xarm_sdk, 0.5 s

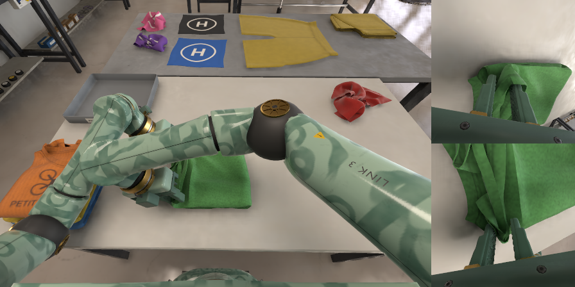R 329 105 39, 1 -41 -91, 0 -91 41, 22. L 469 111 39, 0 -55 -84, 1 -84 55, 22. Base. Head 0 54. Camera 159 0 516, 59 0 -81, 0 -100 0
right.set_servo_cartesian([329.2, 104.9, 38.6, 156.0, -0.3, 0.4])
right.set_gripper_position(173)
left.set_servo_cartesian([468.7, 111.3, 38.6, 146.8, 0.2, 0.4])
left.set_gripper_position(168)
base.move(0.0, 0.0, 0.0)
head.move(-0.1, 54.0)

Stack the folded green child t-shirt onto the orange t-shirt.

right.set_servo_cartesian([328.9, 125.0, 52.6, 161.6, -0.7, 0.2])
right.set_gripper_position(220)
left.set_servo_cartesian([468.2, 131.7, 56.2, 157.1, 0.1, 0.5])
left.set_gripper_position(223)
base.move(0.0, 0.1, 0.0)
